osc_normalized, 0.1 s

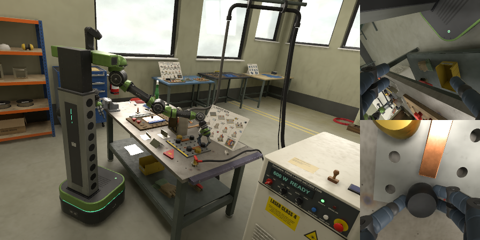R 332 -897 780, 0 0 -100, 20 98 0, 35, tips 0 -25 144, 12 26 146, -12 27 147. L 251 96 823, -31 -66 -69, 68 35 -64, 89, tips 0 54 145, 12 -53 147, -12 -53 147. Base. Camera -1273 -1316 1617, 86 35 -36, 41 -91 10

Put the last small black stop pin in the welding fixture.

[0.000, 0.000, 0.000, 0.000, 0.000, 0.000, 0.66, 0.000, -0.078, 0.028, 0.000, 0.069, 0.022, 0.000, 0.072, 0.025, 0.000, 0.000, 0.000, 0.000, 0.000, 0.000, -0.42, 0.000, 0.000, 0.000, 0.000, 0.000, 0.000, 0.000, 0.000, 0.000, 0.000, 0.000, 0.000]
